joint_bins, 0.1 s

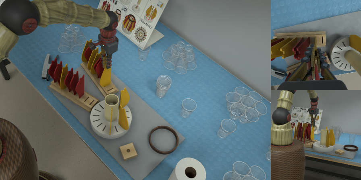R joints -20 27 24 76 0 53 11, 652 229 1039, 0 -1 -100, 16 -99 1, 3. Torso joints 291. Base. Camera 293 -598 2096, 32 49 -81, 90 -44 9

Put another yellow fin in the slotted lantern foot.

128 125 126 129 128 132 128 0 128 128 128 128
